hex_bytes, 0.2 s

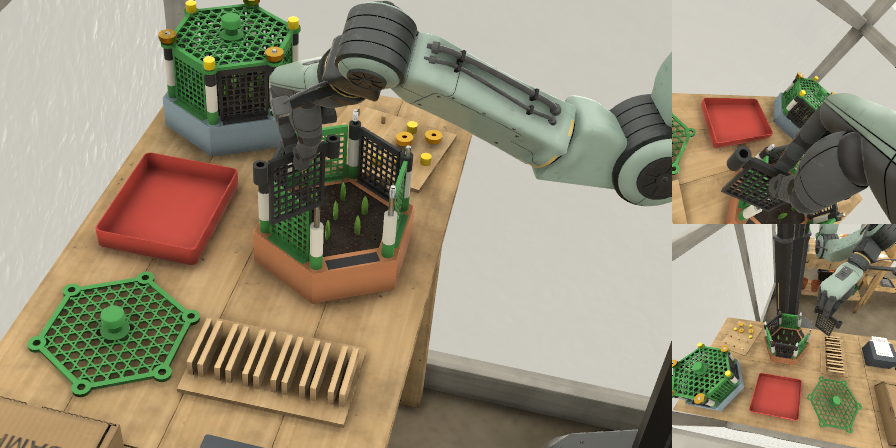R -27 749 968, -4 100 4, -44 -6 90, 0, tips 19 47 148, 22 67 150, 8 54 76, -13 51 67. Camera 1038, 2 67 75, 100 -3 0

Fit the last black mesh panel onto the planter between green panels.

5728807828037D1A13FFF800800800800800800800800800800800800
